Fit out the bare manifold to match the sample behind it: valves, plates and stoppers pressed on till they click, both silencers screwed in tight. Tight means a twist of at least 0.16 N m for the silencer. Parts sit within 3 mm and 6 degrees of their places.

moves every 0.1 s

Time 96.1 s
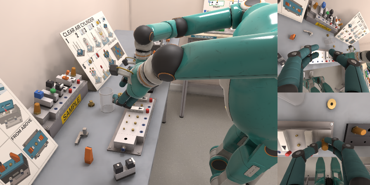C532 R504626471498600501516499599007t500487645i512509646m488514647e546581532 L488586398454565561519440578026t500522645i512479646m488480646e582529334

hold
hold
R500500499499498500500t500513495i500491497m500488496
R500500499500495500500t500499500i500499500m500499500
R500500499500484500500t500498500i500501500m500501500
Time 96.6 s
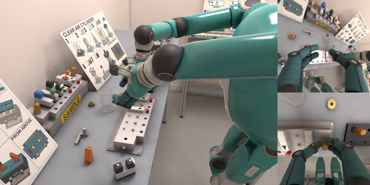C532 R504626471498600501512499599010t500486646i512510647m488515647e546581532 L488586398454565561519440578026t500522645i512479646m488480646e582529334

R500500499500471500500t500498500i500503500m500502500
R501501499500459500500t500497499i500503499m500503499
R501501499501451500500t500495499i500507499m500505499e498491503
R501500500501448499500i500507500
R501499501501447499500
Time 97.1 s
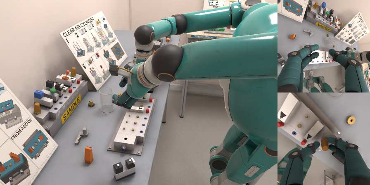C532 R504626470498600500435499576022t500481645i512518646m488521646e545577533 L488586398454565561519440578026t500522645i512479646m488480646e582528334

R501500501501447500500i500502500m500499500
R501500501501447500500
R501500501502447499500
R501500501502447499500e499491502
R500500501501447500500t500500501i500500501
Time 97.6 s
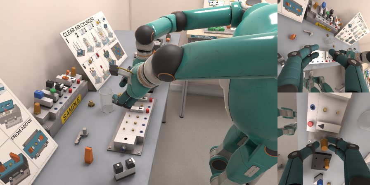C532 R505626471498600501401498487022t500480645i512519646m488519646e545574534 L488586398454565561519440578026t500522645i512479646m488480646e582528334

R500500501501447499500
R500500501501447499500
R500500501501447499500
R500500501501447499500
R499500502501446500500e500493502
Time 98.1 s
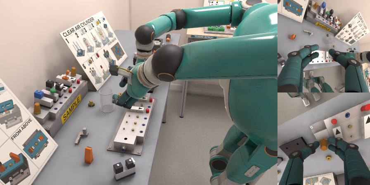C532 R505626471498600500457499410022t500480646i512519647m488519646e545572535 L488586398454565561519440578026t500522645i512479646m488480646e582528334

R499500502501446500500
R499500501501447499500
R499501500501447499500
R499500500501447500500
R499499500501447500500
